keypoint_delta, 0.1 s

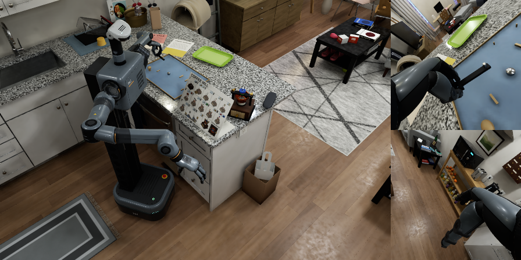R -45 1179 865, 0 100 0, 97 0 -26, 96, tips 16 -13 122, 29 106 123, 6 107 124, -18 107 121. L -351 1363 2236, 0 100 -1, -79 -1 -62, 20, tips 16 -28 123, 25 -65 124, 6 -64 124, -13 -42 57. Base. Camera 1494, -2 71 70, 100 2 0

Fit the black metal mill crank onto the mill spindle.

R500500500501501501501500501t500501500i500501500r500500500 L540463492511500506487500489t505466486i499517494m500518492r500501500 B500500500
